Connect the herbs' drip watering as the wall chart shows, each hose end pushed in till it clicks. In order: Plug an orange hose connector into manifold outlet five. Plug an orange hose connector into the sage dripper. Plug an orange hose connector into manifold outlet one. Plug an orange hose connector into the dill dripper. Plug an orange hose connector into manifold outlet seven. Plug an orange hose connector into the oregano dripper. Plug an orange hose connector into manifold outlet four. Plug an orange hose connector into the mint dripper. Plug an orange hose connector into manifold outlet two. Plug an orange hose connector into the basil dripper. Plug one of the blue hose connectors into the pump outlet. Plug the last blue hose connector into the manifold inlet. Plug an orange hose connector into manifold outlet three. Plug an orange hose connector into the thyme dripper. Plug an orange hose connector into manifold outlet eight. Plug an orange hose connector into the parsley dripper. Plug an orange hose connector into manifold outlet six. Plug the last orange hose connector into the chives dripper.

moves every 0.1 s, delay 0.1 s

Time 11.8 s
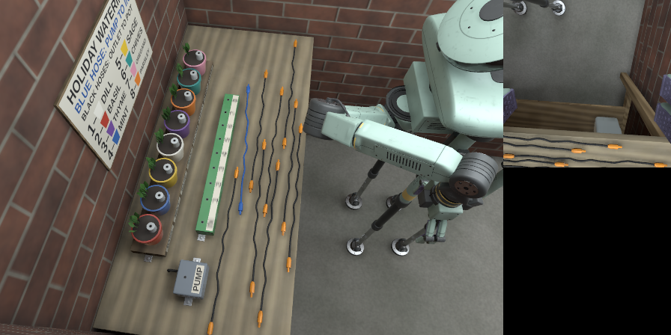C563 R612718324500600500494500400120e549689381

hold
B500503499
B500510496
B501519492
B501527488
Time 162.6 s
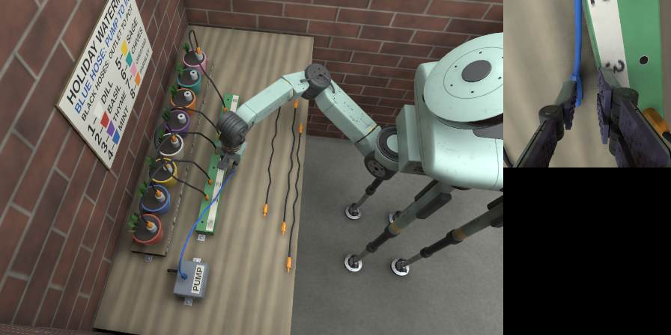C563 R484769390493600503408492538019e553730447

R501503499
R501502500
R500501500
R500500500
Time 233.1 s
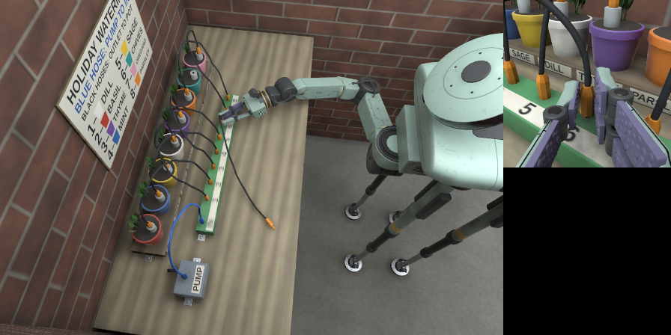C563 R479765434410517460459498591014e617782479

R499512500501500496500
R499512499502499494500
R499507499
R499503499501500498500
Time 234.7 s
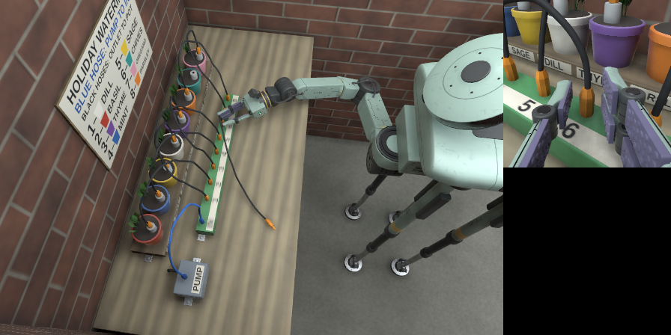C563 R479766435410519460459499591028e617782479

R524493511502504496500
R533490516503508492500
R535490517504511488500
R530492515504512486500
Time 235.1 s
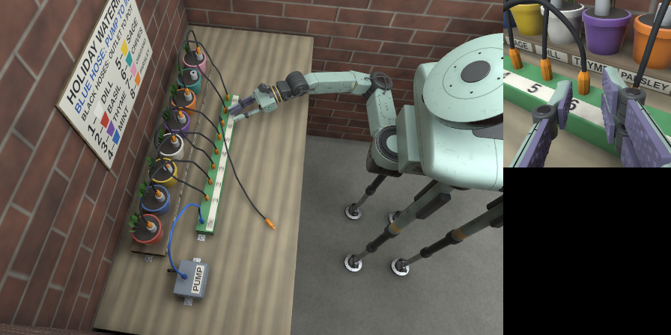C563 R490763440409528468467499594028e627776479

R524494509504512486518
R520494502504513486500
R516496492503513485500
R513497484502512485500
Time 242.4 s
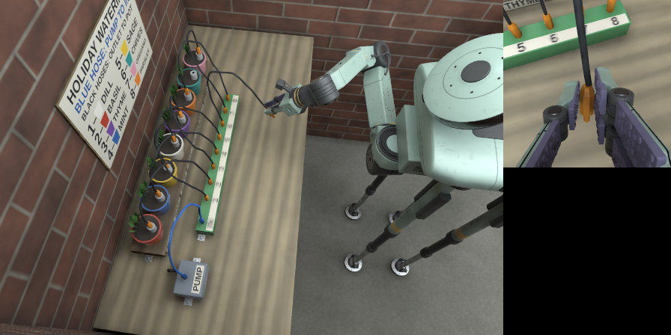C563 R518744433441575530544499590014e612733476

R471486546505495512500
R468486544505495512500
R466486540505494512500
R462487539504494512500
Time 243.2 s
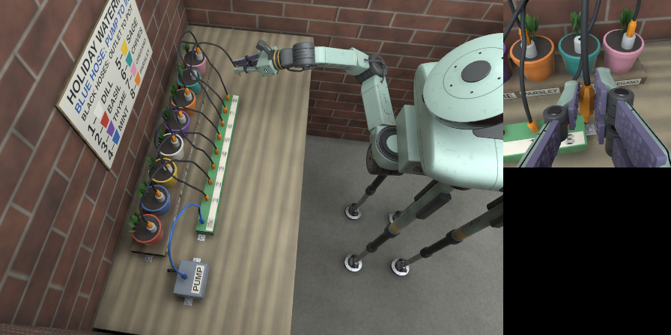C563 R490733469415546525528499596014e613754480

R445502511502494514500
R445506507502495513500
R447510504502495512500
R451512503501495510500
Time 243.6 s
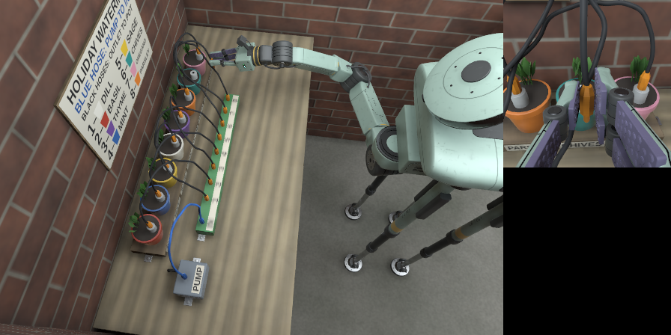C563 R468733476406528518519499598014e601764479

R463511502500497507500
R476509500500498504500
R487505498
hold
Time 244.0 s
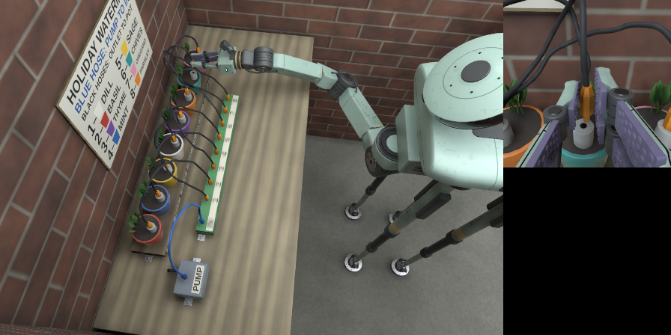C563 R452738478403518514514499599014e591770477

hold
hold
hold
hold
R501503499
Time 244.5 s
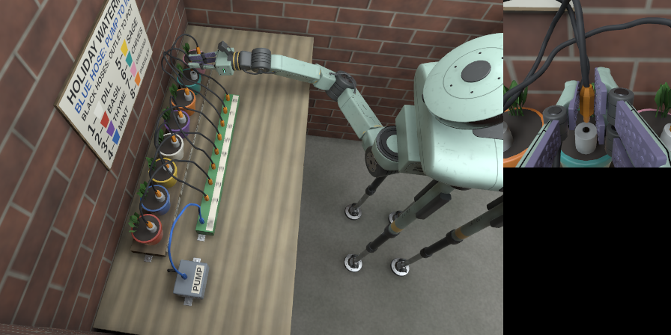C563 R451738477402517513514499599014e590771476

R502506499501500500500
R501507499
R500507500
R500508500500500499500
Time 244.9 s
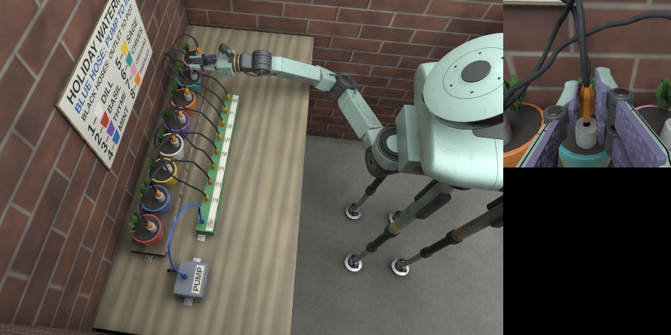C563 R451741477402517514514498599014e591773476

R500509500
R500511500
R500513500e505504501
R500513500
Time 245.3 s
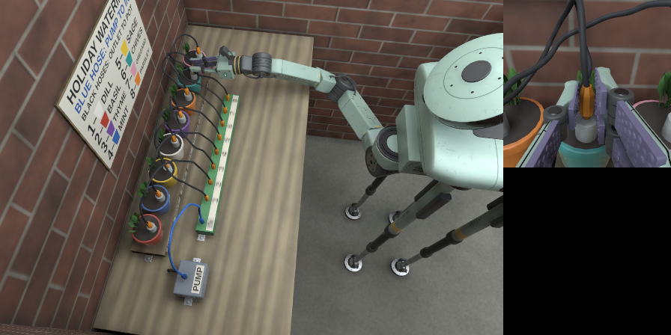C563 R451743477402516514514498599014e591774476

R499513500499500496500
R498513500499500494500
R498508500499500495500
R499504500499500497500
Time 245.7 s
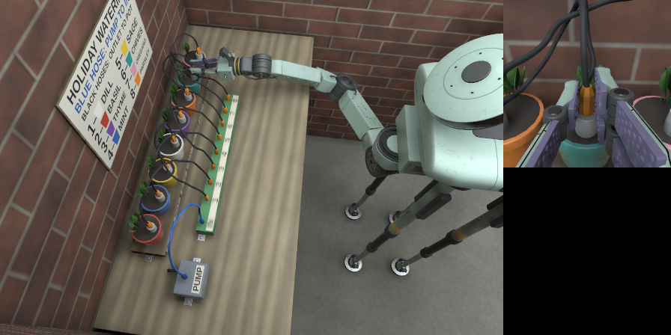C563 R451744477403518514513498599014e592774477

R500500500500500500500
R500499500500500501500
hold
hold
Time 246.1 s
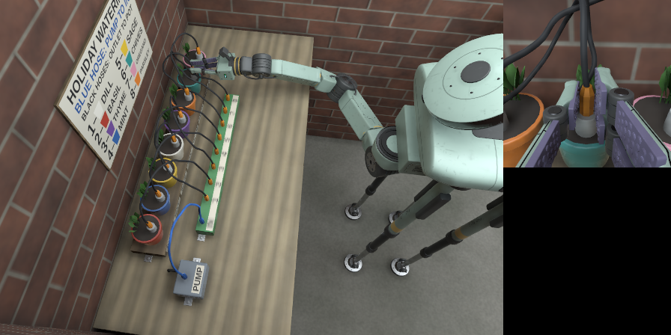C563 R451744477403518514513498599014e592774477

R500499500500500500514
hold
hold
hold
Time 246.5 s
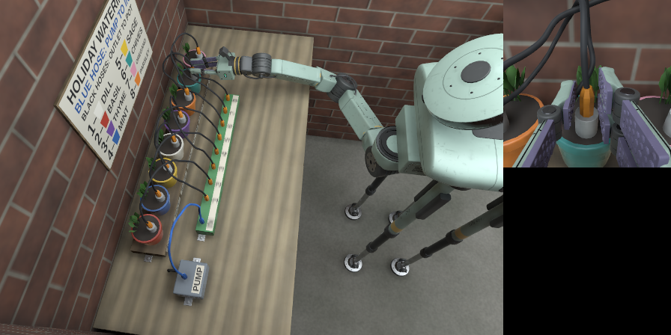C563 R452744477403518513513498599025e592774477

hold
hold
R505499499
R514499498
R527497496
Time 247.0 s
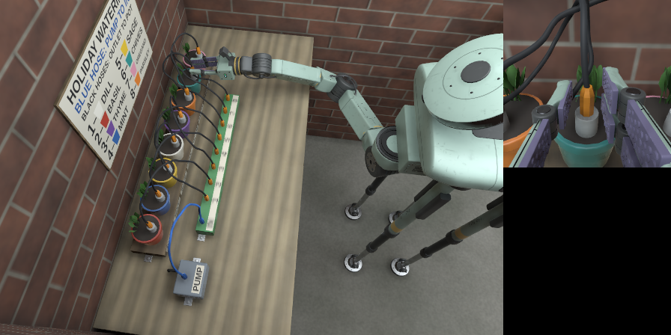C563 R452744477403518513513499599028e592774477

R540496495
R549495494500500498500e541501507
R553495493500500496500
R553493492499499494500
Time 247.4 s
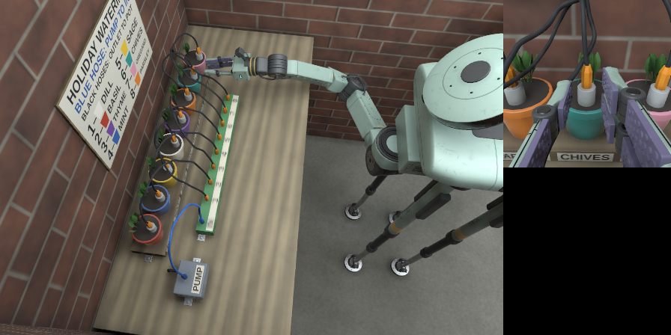C563 R468742475403519514514498599028e605776479

R554492493499499492500
R552490493499500490540
R553488492498500488540
R551487492498499487540
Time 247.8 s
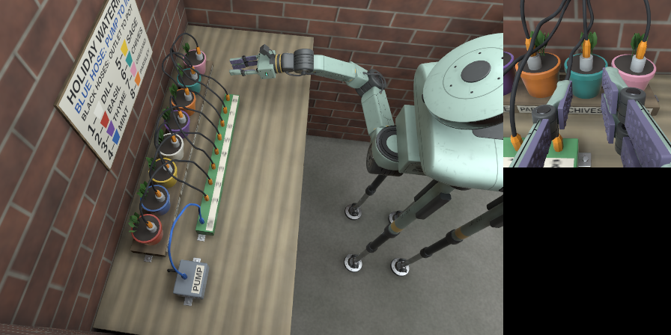C563 R494738471406530514514498599031e626769480

R549485493498499485536
R540486494498499487500
R527490496498500491500
R516494498499500494500
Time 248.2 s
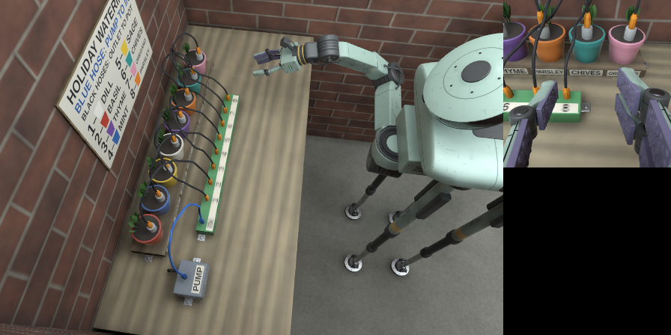C563 R512733468413547512513498599064e635759479

hold
R501499500
hold
hold
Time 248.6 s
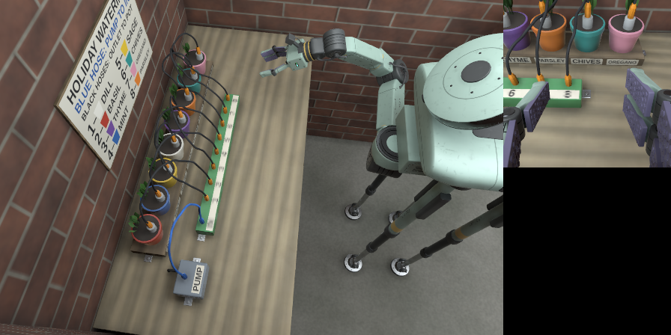C563 R515732468414550512513498599070e636757479

hold
hold
hold
hold
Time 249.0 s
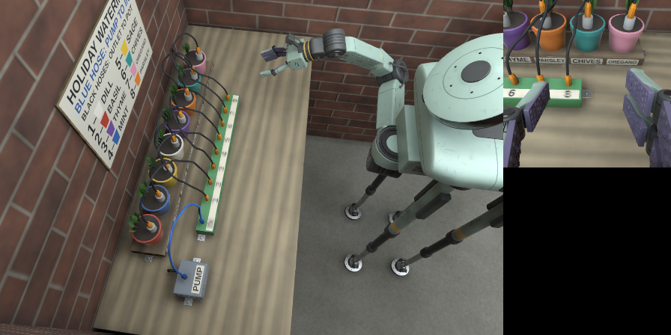C563 R515731468414550512513498599070e636757479

hold
hold
hold
hold
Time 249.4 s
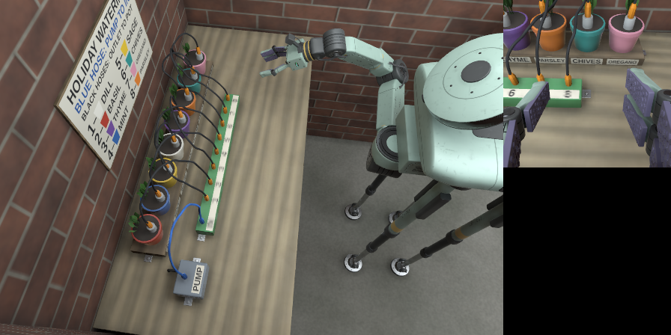C563 R515731468414550512513498599070e636757479

done
